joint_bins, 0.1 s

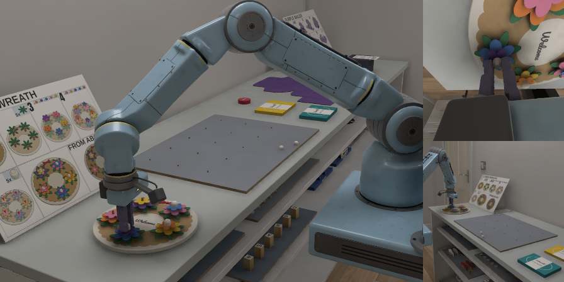R joints -36 52 13 80 -29 57 27, 501 420 47, 0 0 -100, 18 -98 0, 12. Torso joints 493. Base. Camera -142 1138 563, 48 -81 -34, -86 -51 -3

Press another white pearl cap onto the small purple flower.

128 129 128 128 128 127 128 2 128 128 128 128
